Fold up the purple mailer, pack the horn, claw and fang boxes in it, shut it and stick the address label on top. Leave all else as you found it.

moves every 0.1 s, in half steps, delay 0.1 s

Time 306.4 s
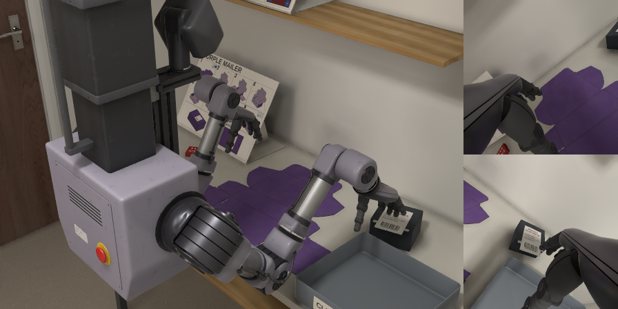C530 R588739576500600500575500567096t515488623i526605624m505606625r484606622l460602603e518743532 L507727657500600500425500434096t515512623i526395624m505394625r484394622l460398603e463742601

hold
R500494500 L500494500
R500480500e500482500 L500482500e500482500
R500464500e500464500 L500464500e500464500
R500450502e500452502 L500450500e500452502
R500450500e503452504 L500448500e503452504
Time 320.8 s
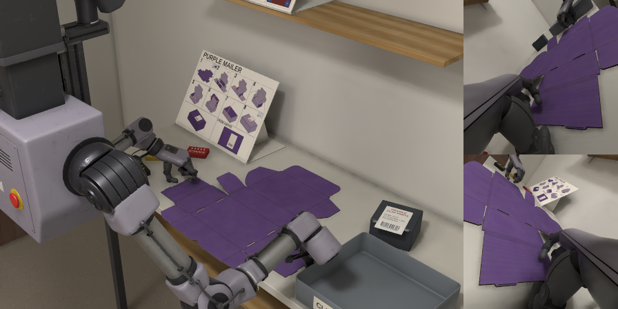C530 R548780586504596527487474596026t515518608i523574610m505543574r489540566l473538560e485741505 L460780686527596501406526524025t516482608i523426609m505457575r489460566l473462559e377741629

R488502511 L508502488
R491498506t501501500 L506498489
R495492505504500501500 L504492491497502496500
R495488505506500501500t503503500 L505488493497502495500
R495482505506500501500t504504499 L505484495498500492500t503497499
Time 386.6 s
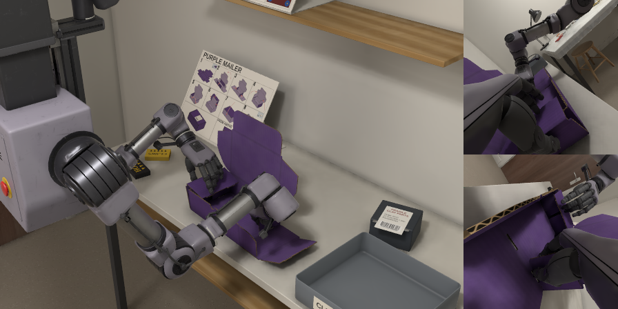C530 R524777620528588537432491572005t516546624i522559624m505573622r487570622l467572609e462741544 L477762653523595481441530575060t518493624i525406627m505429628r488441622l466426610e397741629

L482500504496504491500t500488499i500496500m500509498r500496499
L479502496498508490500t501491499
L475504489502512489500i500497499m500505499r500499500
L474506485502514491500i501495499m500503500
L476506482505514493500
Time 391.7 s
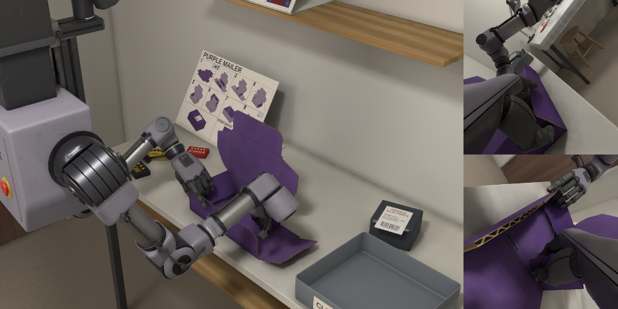C530 R524777620528588537432491572005t516546624i522559624m505573622r487570622l467572609e462741544 L471769647526597500444516581053t518477622i528374613m505443626r488440621l466426610e392747614

hold
hold
L498502502486500501500
L499500506474500501500
L502500510469498500500
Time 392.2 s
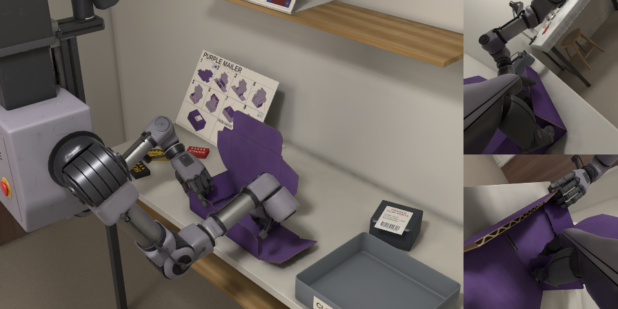C530 R524777620528588537432491572005t516546624i522559624m505573622r487570622l467572609e462741544 L471769647526596494444520580056t518477622i529369610m505443626r488440621l466426610e392746616

L508500511472496502500
L515502515480496502500
L520504518490496502500
L524508518503496505500
L526510517512496510500
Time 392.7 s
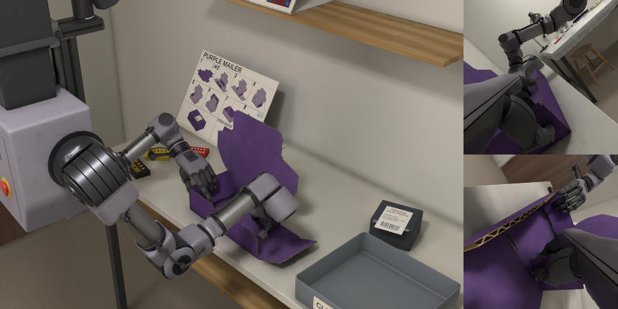C530 R524777620528588537432491572005t516546624i522559624m505573622r487570622l467572609e462741544 L474769650524595479441532574056t520476622i529369610m505442626r488440621l466426610e392744626

L525514513517498511500
L523518512518498511500
L518518507519498512500
L511516504517498511500
L506512501510500508500
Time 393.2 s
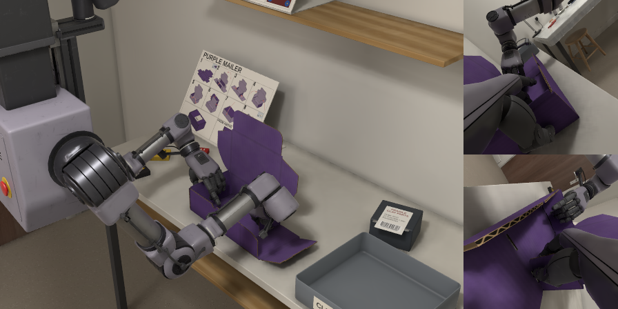C530 R524777620528588537432491572005t516546624i522559624m505573622r487570622l467572609e462741544 L479772653514599493437514577056t520477622i529369610m505442626r488440621l466426610e402741623

L502506500505500503500
L500504500
hold
Li499505503
Li498514509
Li498517510
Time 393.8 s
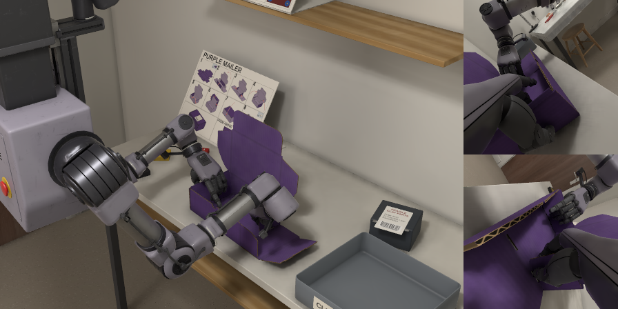C530 R524777620528588537432491572005t516546624i522559624m505573622r487570622l467572609e462741544 L479773654512599497437510577055t520477622i529371611m505442626r488440621l466426610e404740622

Li498518508
Li498518507
Li498519505
Li498519503
Li498520502
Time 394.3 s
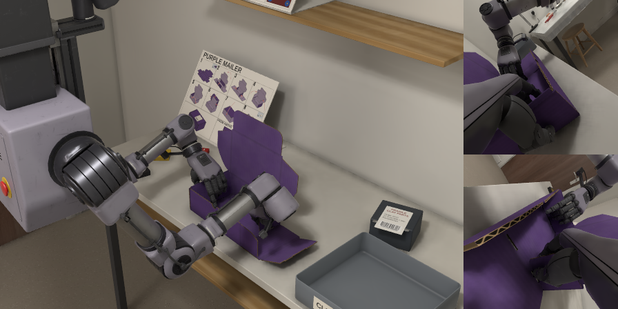C530 R524777620528588537432491572005t516546624i522559624m505573622r487570622l467572609e462741544 L479773654512599497437510577038t519477622i525404627m505442626r488440621l466426610e404740622

Li498520500
Li498520498
hold
hold
L498506502495500505500t496505503i499512498m500501499r500502500l501503500
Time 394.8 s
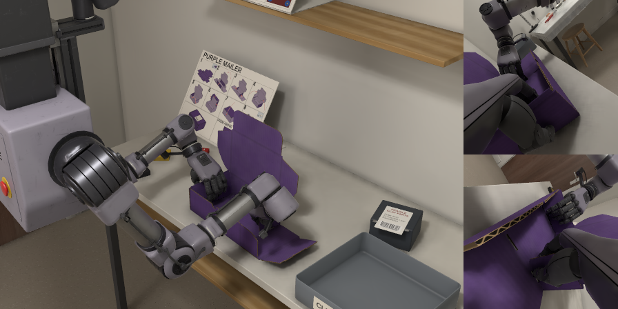C530 R524777620528588537432491572005t516546624i522559624m505573622r487570622l467572609e462741544 L479773654512599497437510577023t519477622i522436627m505442626r488440621l466426610e404740622

L497510507488500511500r500504500l501504500
L496510509486500513500t497502502l501504500
L490510512486498513500t500483497i499510496m500505498r501506500l501506500
L490510512486498513500t502465489i499519491m500510496r501507500l502508500
L488512513486498513500t504458481i498525486m500513494r500506498l502510500
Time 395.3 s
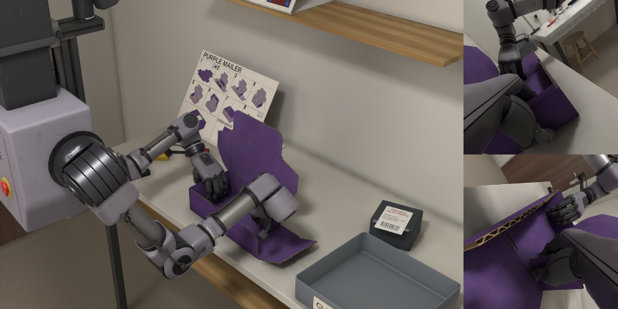C530 R524777620528588537432491572005t516546624i522559624m505573622r487570622l467572609e462741544 L479774654504599488436512576018t516477624i521444626m505443625r488444621l467432610e406737626

L490510510486500513500t504464483r501508496l502510500
L493508507484500513500t505466484i498525487m500513494r501508496l502510500
L493508507484500513500i498525488m500513495r500506497l502510499
L492512510486498513500t505469485
Li498525486m500513494l500505499
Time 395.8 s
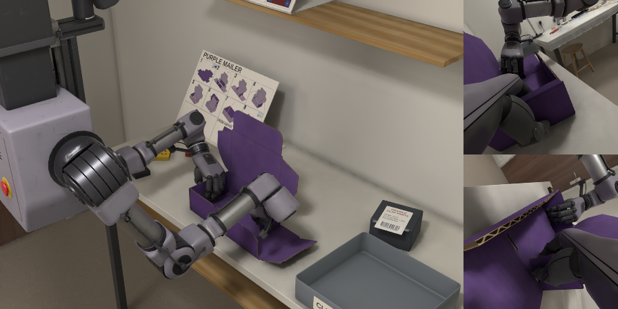C530 R524777620528588537432491572005t516546624i522559624m505573622r487570622l467572609e462741544 L478775656494597475435515574002t515466622i521449625m505448624r489448620l471446610e409732633

hold
L487512507t505466483i498524487m500511495r500502499l501505498
hold
hold
hold
L491514506496498509500
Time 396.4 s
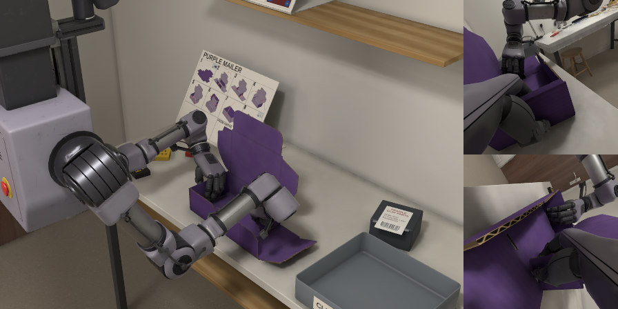C530 R524777620528589537432491572005t516546624i522559624m505573622r487570622l467572609e462741544 L478775656492596472435516574002t516466622i521448625m505448624r489447620l471446610e411731635

L493516506492498512500
L493518504491496514500
L491520504492496512500l500504499
L491524504
L491526504
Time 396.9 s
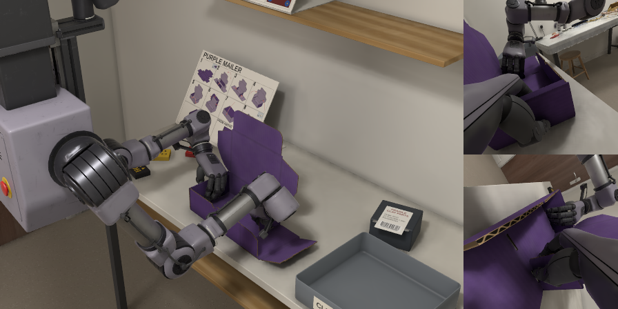C530 R524777620528588537432491572005t516546624i522559624m505573622r487570622l467572609e462741544 L478775656487594469435515574002t516466622i521449625m505448624r489447620l471447610e413728637

L491528504
L490530502
hold
hold
L490530502495494507500
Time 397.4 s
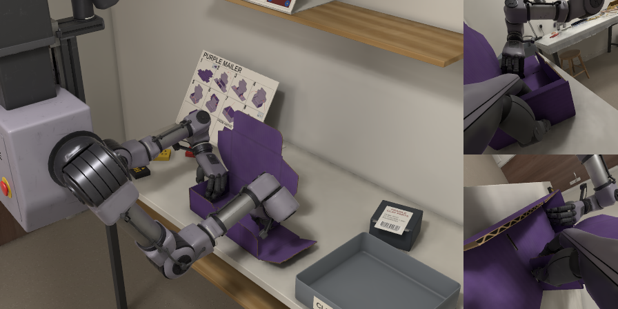C530 R524777620528588537432491572005t516546624i522559624m505573622r487570622l467572609e462741544 L478776656488595470435515575002t517466622i521449625m505448625r489447620l471447610e413728636

L488532502498494502500t502473488i498521490m500510496r500501500
L488534500500496500500t501480492i499516492m500507496l500503499
L488534500500496500500t500487496i499513494m500506497r500500501
Lt499491498i499512495m500505498
Lt499493499i499510496r500501500
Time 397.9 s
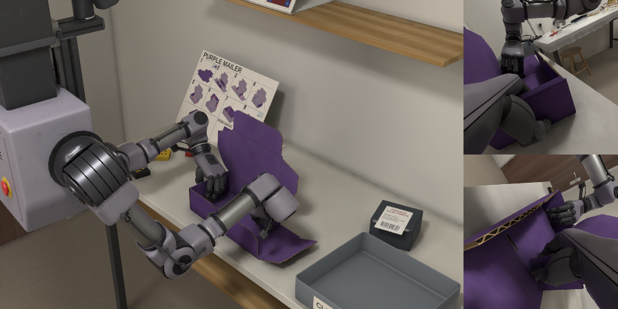C530 R524777620528589537432491572005t516546624i522559624m505573622r487570622l467572609e462741544 L479776656492596473435515575003t518466622i521448625m505447625r489446621l471446610e411730635

Lt499494499i499509497m500504499l500502499
Lt499495499i499508497
Lt499491497i499510496m500504498r500501500
L486530501498496509500t501478491i499517492m500508496r500503499
L486530501500498510500t503465482i498523487m500511494r500505498l500502499
L485530499500498510500i498524487
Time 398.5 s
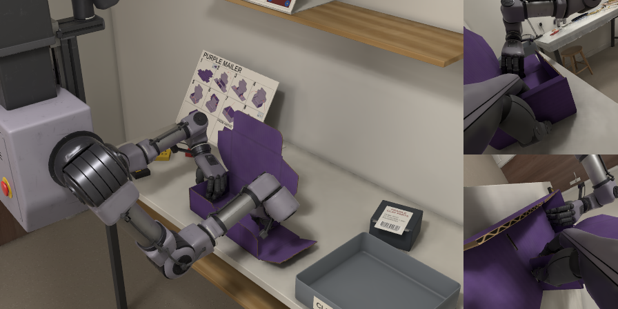C530 R524777620528589537432491572005t516546624i522559624m505573622r487570622l467572609e462741544 L479777656492596474435514575003t517467622i521449625m505448624r489447621l471447609e411730634

L485530499500500512500t503463481i498526487m500514494
hold
L485528499498498511500i498527486l500501500
L486528501495498513500
L486528501491498516500
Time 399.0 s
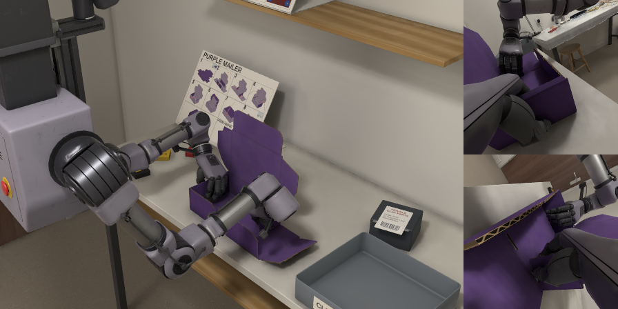C530 R524777620528589537432491572005t516546624i522559624m505573622r487570622l467572609e462741544 L479777656489596476435511575002t517467622i521450626m505449624r489448621l471447609e413729634

L486528501491498516500
L486528501491496516500
L489528504489496515500
L489530506488496513500
L489530506
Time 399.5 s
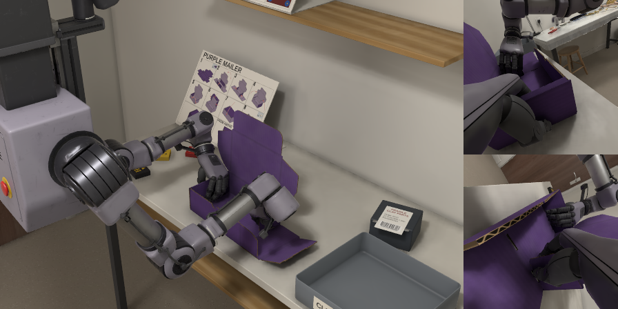C530 R524777620528588537432491572005t516546624i522559624m505573622r487570622l467572609e462741544 L479776656486595474435511576002t517468623i521450625m505450625r489449620l471447609e415727635

hold
L489530504488494513500
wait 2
L486530503487494515500
L486530501484494520500
L486530501482494522500
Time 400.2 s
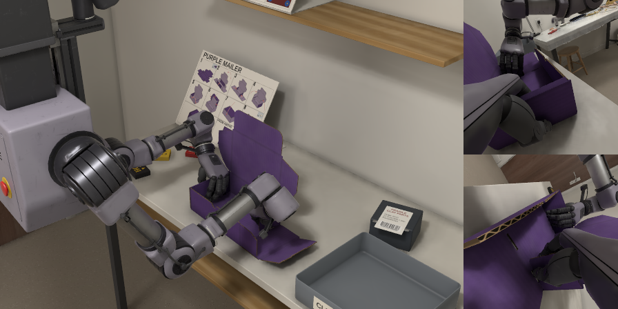C530 R524777620528588538432491572005t516546624i522559624m505573622r487570622l467572609e462741544 L480776657485595473436511576002t517468623i521450625m505450625r489449620l471447609e415726636

L484532501480494522500
R496502499500500500500 L496502499500500500500l500501500
L493502497498498500500
hold
R498504502i499483493 Lr500503499l500502499
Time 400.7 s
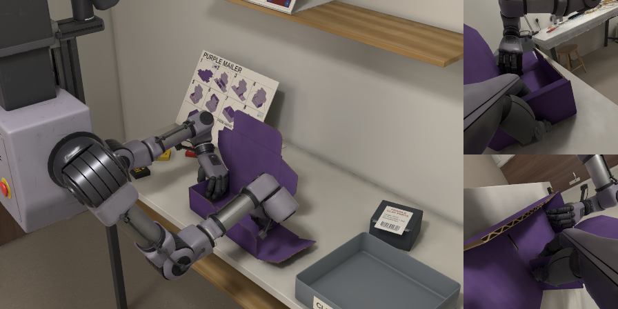C530 R524777620528588538432490573005t516546624i522559624m505573622r487570622l467572609e462741544 L479776657486596476437510577002t517468623i521451625m505451625r489449620l471448609e415727635

hold
Ri499484493 L500504498
L497502496493500507500t503468486i498521490m500510495r500502499l499499500
Rt503517494 L495498495490500510500t502475490i499517492m500508496r500501500
L494500493487498515500t501481493i499514494m500506497r500500501
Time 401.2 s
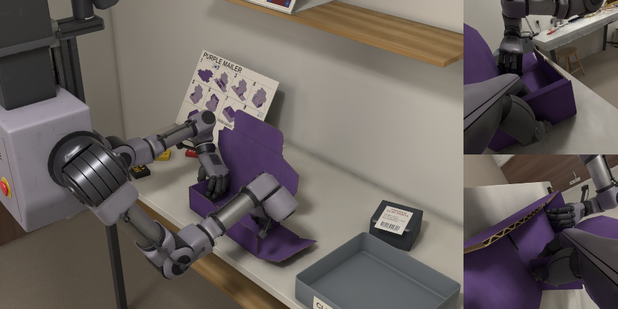C530 R524776620528588538432491573005t516546624i522559624m505573622r487570622l467572609e462741544 L479776657482594472436510576003t517469623i521451625m505451625r489450620l471448608e416725636

L493504493487498517500t501484495i499512495m500505498l499498501
L491508494489500515500t500486496i499510496m500504498
L488514492489500515500t500488497i499509497r500499501
L488518492491500514500t501489497i499507497m500503498l500501500
L486520493491498514500
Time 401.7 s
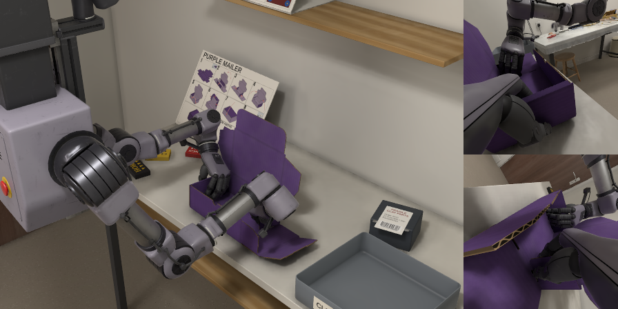C530 R524776620528588538432491573004t516547624i522560625m505573622r487570622l467572609e462741544 L479774656475591467436510576005t515471624i521451625m505451625r489451620l471446609e420720639

L486522493t501490498
Lm500502499
L484520493
Lt501490497
L484518493489500515500i500505498
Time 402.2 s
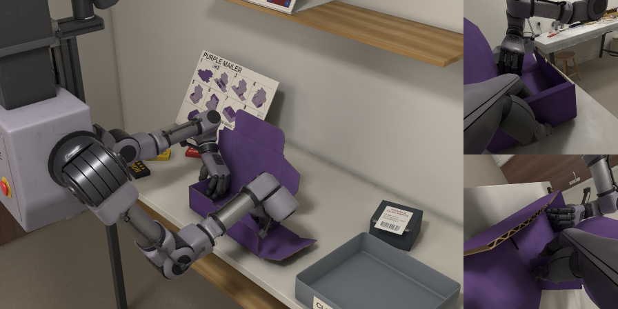C530 R524776620528588538432491573004t516547624i522560625m505573622r487570622l467572609e462741544 L479775656475592468435509576005t515472624i520452625m505451625r489451620l471447609e419721638

hold
Lt501491498
L487516495490498510500t500496499i500502499m500501499r500499500
L485512495492496502500t500500501i500499500m500499500r500499500
R496512499 L485508497493496495500t500501500l500499500
R496512501 L487504498494496493500i500498501r500499500
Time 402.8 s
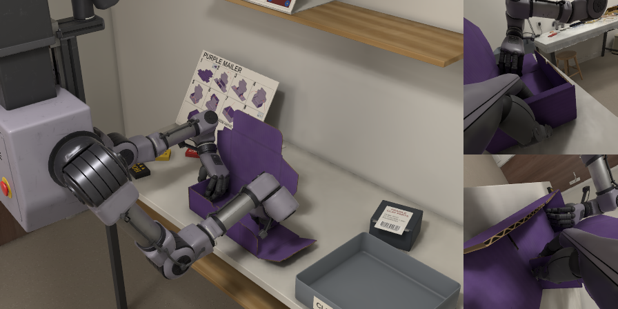C530 R524777620528588538432491573004t516547624i522560625m505573622r487570622l467572609e462741544 L478775655479593469435511575007t514475625i520453624m505451624r489451620l471447609e418723637

R498514500 L492498500498496490500t501499499i500497501m500498500r500499500l500498500
R498518498 L494496499499494486500t501500499i500496501m500498500r500498500l500498500
R498522498 L496494501501494484500t501503499i501491502m500494500r499494500l499494500
R498524498 L496492501503496483500t500503500i501487501m500490501r499490501l499494500
R497526496 L498494500503496487500i501485500m500489501r499490501l499493500
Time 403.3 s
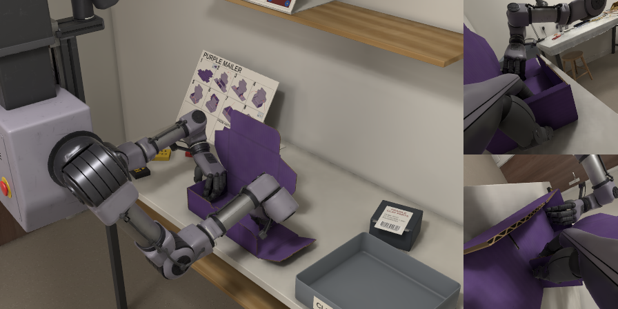C530 R524777620528588539432490572004t516547624i522560624m505573622r487570622l467572609e462741544 L478774656492595469434519573015t516477624i521447626m505446624r489446620l470443609e411730636

Lt500499500i501486497r499493501l499494500
Rt503516494 L498500500500500498500t500497501i500495499
Lt500496500i500501500r500498500
Lt500496501i500500501
Lt500497500i500502500
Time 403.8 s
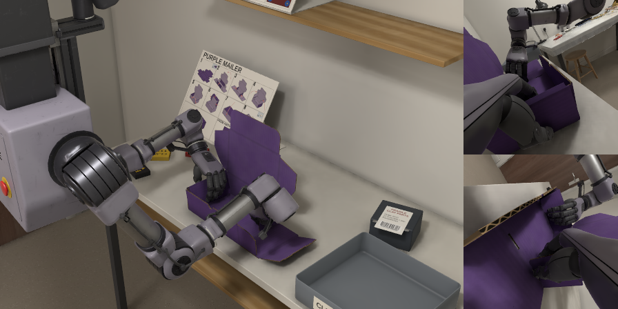C530 R524777620528588539432490572004t516548624i522560624m505573622r487570622l467572609e462741543 L478774656497595470434521572025t515477624i522435625m505436626r488436621l468436609e408732635

Lt501485496i500506498m500504498r500503500l501503500
Lt502471490i499514495m500508496r501506500l501505500
Lt503469489i499513496m500509497
L500500498t502477493i499507498m500504499
L501500496498500498500t501484495i500502500r500502500l500501500
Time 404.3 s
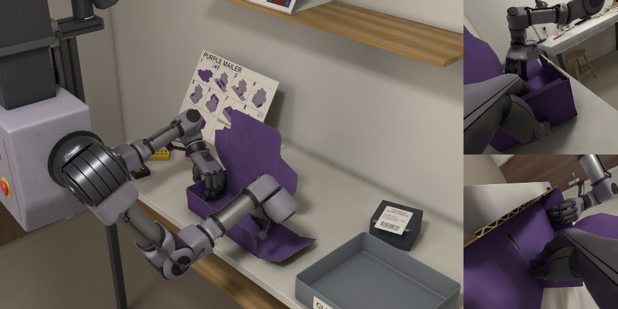C530 R524777620528588539432490572004t515547625i522559624m505573622r487570622l467572609e462741543 L477774657496595470434520572007t516467623i521445623m505444623r488441621l469440609e408732635

L501502496t501488496i500501500m500499501
L500502498t501489497i500500499
L500502498498498498500t501491497i500500499m500499500
L498502498496498501500t501492497m500499500
L496502501t501489497i500504500m500503500r500503500
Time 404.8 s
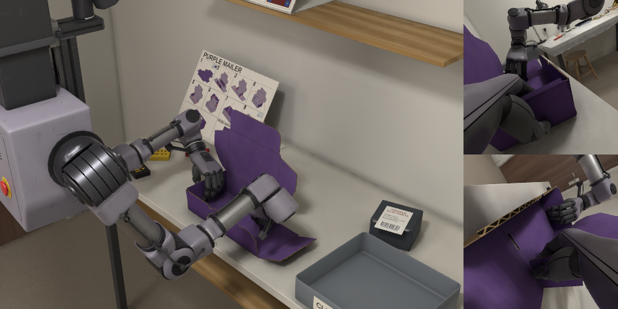C530 R524777620528588539432490572004t515547624i522560624m505573622r487570622l467572609e462741543 L477775657497595469434521572009t515467623i521443623m505442624r488442621l469440609e407732636

L496502503t501490498m500503500
L494506501498500500500m500502500
L494510501m500501500l500501500
L496516501496498503500t501490497m500502500r500502499l500501500
L494522499495498503500
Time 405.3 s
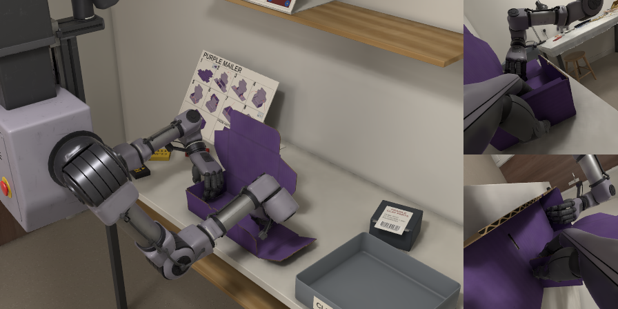C530 R524777620528588539432489572004t515547624i522560624m505573622r487570622l467572609e462741543 L476775657496595468434522572006t516465623i521444624m505444624r488445622l469440609e407732637

L493524497t500491498l500501500
L491526498493496506500t500490497r500501500
L491526496
hold
hold
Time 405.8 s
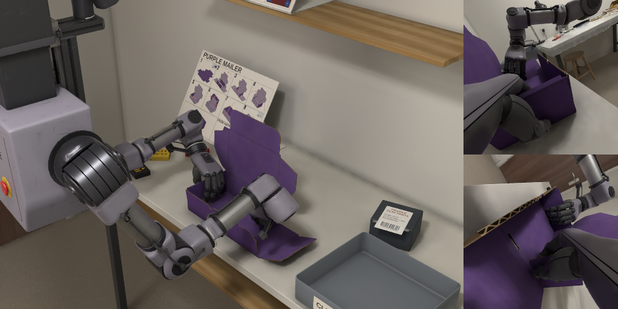C530 R524777620528588539432490572004t515547624i522560624m505573622r487570622l467572609e462741543 L477776657496595469435521573005t517465623i521444624m505445624r489445622l469440609e408731637

L489526496491494508500
L489528494488494511500
hold
L486530493488496511500
hold
